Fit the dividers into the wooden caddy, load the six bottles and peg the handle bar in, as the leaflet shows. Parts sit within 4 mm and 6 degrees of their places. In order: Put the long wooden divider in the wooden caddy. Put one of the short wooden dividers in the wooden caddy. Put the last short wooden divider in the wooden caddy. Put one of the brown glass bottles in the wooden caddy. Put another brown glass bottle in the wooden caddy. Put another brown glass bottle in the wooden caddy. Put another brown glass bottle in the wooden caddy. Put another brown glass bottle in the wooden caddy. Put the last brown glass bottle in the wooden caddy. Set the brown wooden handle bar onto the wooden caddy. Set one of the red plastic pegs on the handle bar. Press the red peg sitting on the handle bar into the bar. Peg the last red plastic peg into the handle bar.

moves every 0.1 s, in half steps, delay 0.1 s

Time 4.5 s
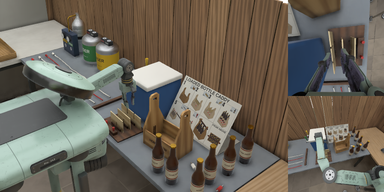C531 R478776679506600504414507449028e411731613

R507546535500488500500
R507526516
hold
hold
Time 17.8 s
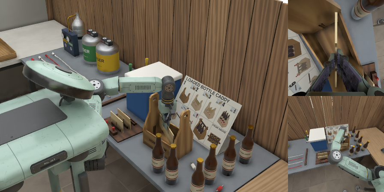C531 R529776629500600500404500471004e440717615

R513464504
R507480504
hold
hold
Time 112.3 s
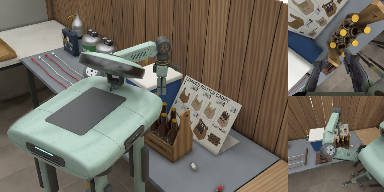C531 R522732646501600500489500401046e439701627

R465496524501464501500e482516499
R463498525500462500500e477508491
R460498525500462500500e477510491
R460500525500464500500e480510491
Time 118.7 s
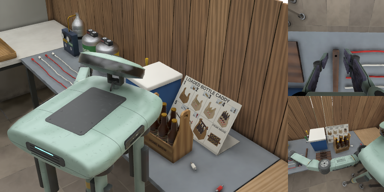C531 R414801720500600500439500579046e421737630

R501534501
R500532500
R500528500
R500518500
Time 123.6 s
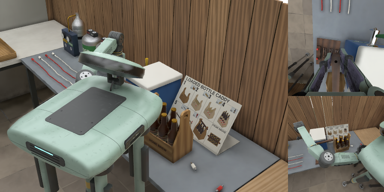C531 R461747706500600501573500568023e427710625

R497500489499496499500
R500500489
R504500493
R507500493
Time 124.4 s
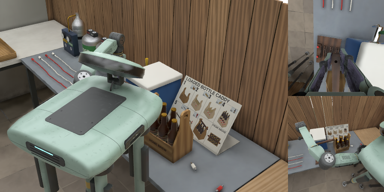C531 R462748702500600501572500569023e425709623

R507500493
hold
hold
hold
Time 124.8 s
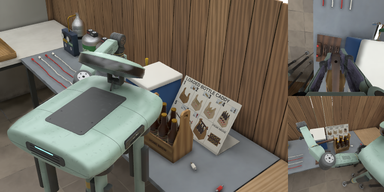C531 R464748701500600501572500570023e425709622

R516500482e492508497
R533500465e486514494
R540500458e487512493
R541500456e492504494
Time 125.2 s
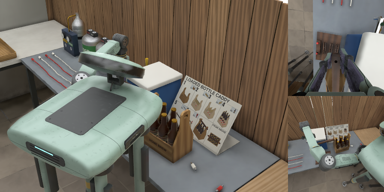C531 R468748696500600501572499570023e423710621

R541498456
R541498456
R541500456
R543500458
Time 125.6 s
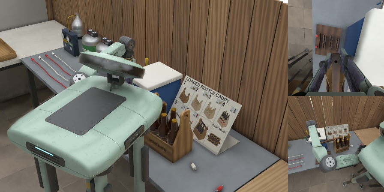C531 R477748686500600501572499570023e421710619

R543500458e499508504
R541500456e499512507
R540500458e500514508
R540498458e504506507
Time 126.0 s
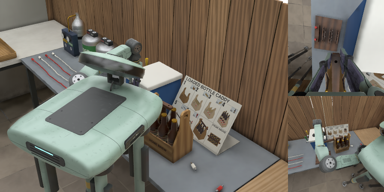C531 R486748677500600501572500570023e421710619

R541500456e507496504
R541500456e508492503
R538498459e508492503
R531498466e508492503
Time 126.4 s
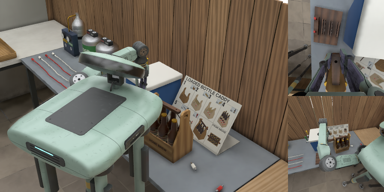C531 R495748668500600501572499570023e422710620

R517500480e506496503
R506500494e503500503
Re500502503
hold
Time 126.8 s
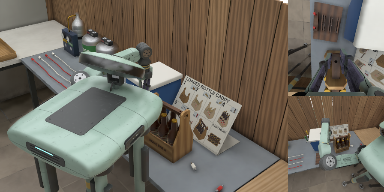C531 R499748664500600501572500570023e423709620

hold
R503500497500502500500
R507500496500504500500
R508500494
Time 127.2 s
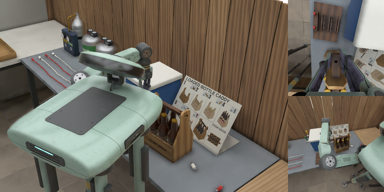C531 R499748664500600501572500569023e423709620

R507498493
R509498492
R509500492
R507500493
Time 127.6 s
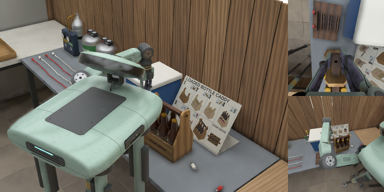C531 R501748662500600501573500568023e424708621

R507500493
R507500490
R507500490
R507498493
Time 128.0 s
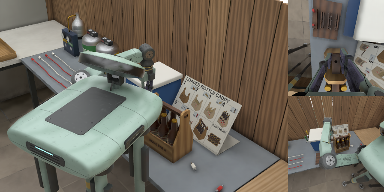C531 R503748660500600501573500568023e424708621

R507498493
R507500493
R507500493
R507500490
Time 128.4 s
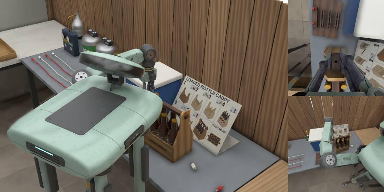C531 R504748659500600501573500568023e425707621

R507500490
R507500493
R507500493
R509500492
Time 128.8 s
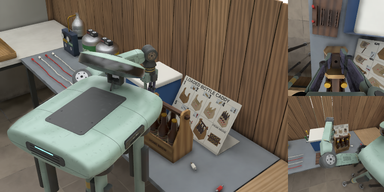C531 R506748657500600501573500568023e425707621

R509498492
R509498492
R507500493
hold
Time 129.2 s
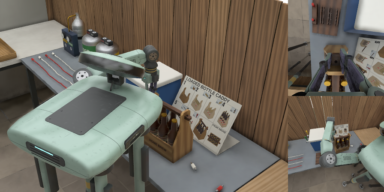C531 R508747655500600501573500568023e426706621

R501500499
hold
hold
R500500500500500500515
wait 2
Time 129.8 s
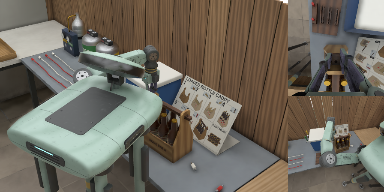C531 R508748655500600501573500568023e426706621

R501500499
hold
hold
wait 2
R500480500e506512511
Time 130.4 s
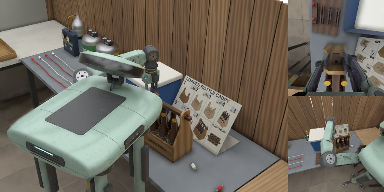C531 R508748655500600501573500569038e426706621

R497458503e510518518
R496444504e511502511
R494444506500500500497
R489444506
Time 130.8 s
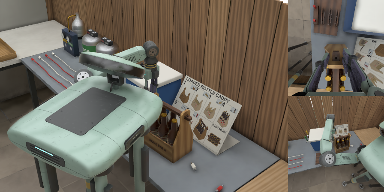C531 R507740655500600501573500568038e428707623

R479450507501502499500e501498499
R458466508501504496500e477520494
R435492508501506493500e455528477
R422522507501506496500e438526455
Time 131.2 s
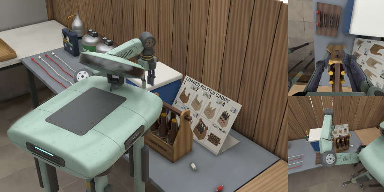C531 R502730657502600501574498567035e427707622

R417548504501508499500e432518438
R421566503499508501500e438526443
R428576501499506504500e448526448
R432586500499506504500e455524446
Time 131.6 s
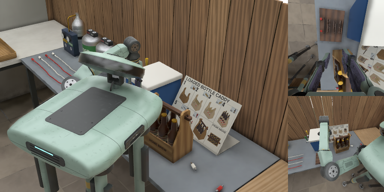C531 R485738658504600502578496563035e413713611

R438584500500506503500
R441586500500504503500e463530455
R445588498499504501500e469518452
R446592497499504501500
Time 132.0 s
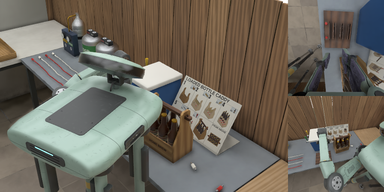C531 R472755658502600501580498560035e403719600

R449594500500502503500
R456592501500502503500
R462588499
R473574499
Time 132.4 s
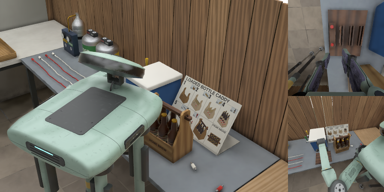C531 R459778658500600500582500558035e397728593

R484556499
R494528500
R499508501
R500500500500502500500
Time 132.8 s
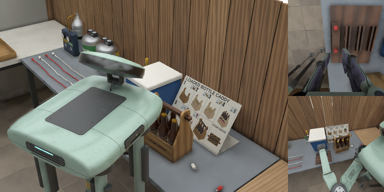C531 R456791657500600500582500558035e395734590

hold
hold
R500514500
R500528500
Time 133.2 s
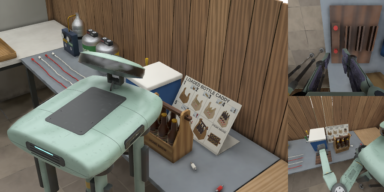C531 R455791657500600500582500557035e395734590

R499534499
R499532499
R500530500
R500526500
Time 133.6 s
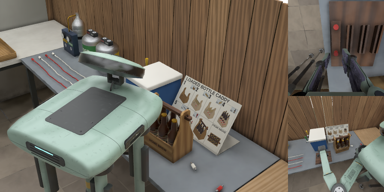C531 R455798657500600500582500557035e395738590

R500516500
R500506500
hold
R500500500500500500464
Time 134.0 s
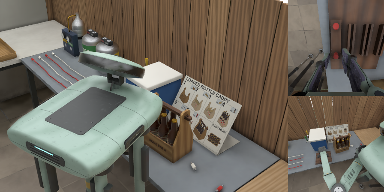C531 R455801657500600500582500557035e395739590

hold
hold
hold
hold
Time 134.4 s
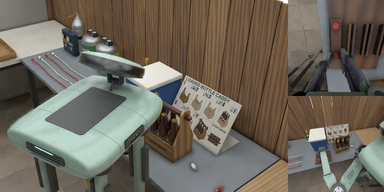C531 R455801657500600500582500557021e395739590

hold
hold
hold
hold
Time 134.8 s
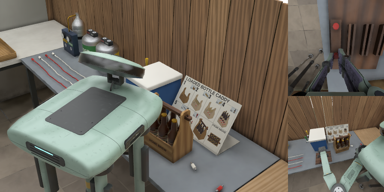C531 R455801657500600500582500557012e395739590

hold
R500478500
R501458499
R506450494500502500500
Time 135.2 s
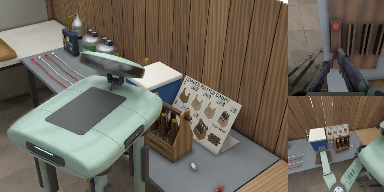C531 R455800658500600500582500557012e395738590

R513450490500506500500
R530442476500514500500e504476501
R545436460497522500500e507474507
R554432452497526500500e508468509
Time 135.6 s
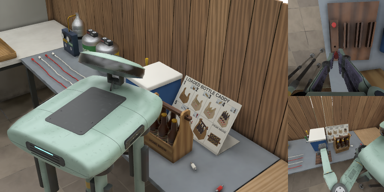C531 R459788655500600501585500552012e396733590

R561428448499528499500e511464511
R562430446499530499500e514466517
R565430444499532499500e518468524
R567432442499532499500
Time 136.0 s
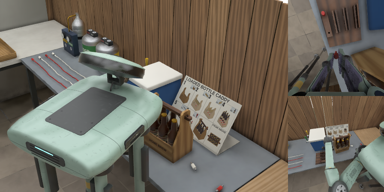C531 R470774645500600500593500536012e398725592

R568434444497530497500
R568440444496530499500
R571440441497530497500
R574442441497530497500
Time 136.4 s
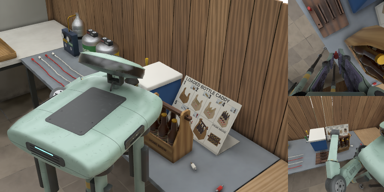C531 R486758631501600500599499511012e404717599

R574444441499530499500e549460550
R575446439499532499500e561478572
R578448439497532497500e572488586
R579450441497530497500e585484585
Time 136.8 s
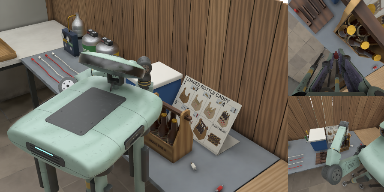C531 R500747620501600500600499491012e415709610

R579452444497530497500e589468564
R584452445497532497500e593452543
R586454451497532497500e605462545
R592460459499532496500e619482557
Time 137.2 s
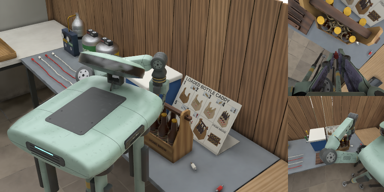C531 R519734605502600498593497465012e434701624

R596466469499530496500e631498558
R599474483499532496500e627500545
R593486497500532497500e605496523
R574504520503530500500
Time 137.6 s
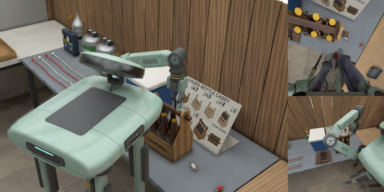C531 R537727598503600496584496446012e462698635

R551520537506526500500
R531532540506518500500
R517538531504512501500
R507526516504506501500
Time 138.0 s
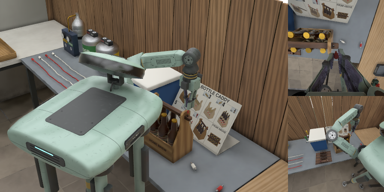C531 R552730604501600498570498429012e474700639

hold
hold
hold
R500502503
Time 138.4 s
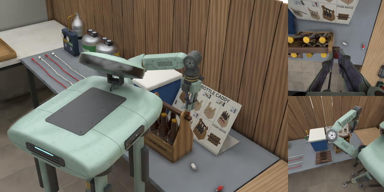C531 R553733606501600500568500427012e475701639

R499504504
R494506506
R494506506
R497508503
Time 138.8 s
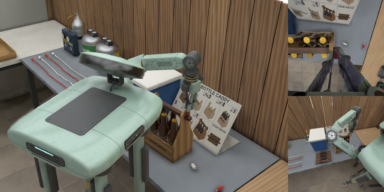C531 R553734607501600500568500427012e474702640

R500510500
R500510500
R500510500
R500510500
